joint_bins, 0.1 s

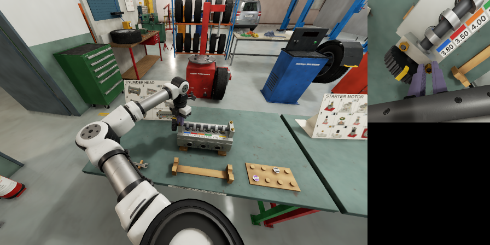R joints -61 92 84 100 87 96 173, 746 102 992, 0 1 -100, -53 -85 -1, 12. Torso joints 678. Base. Camera 252 12 1474, 71 10 -69, 14 -99 0

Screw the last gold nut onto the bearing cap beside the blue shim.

128 128 128 128 128 128 128 63 128 128 128 128
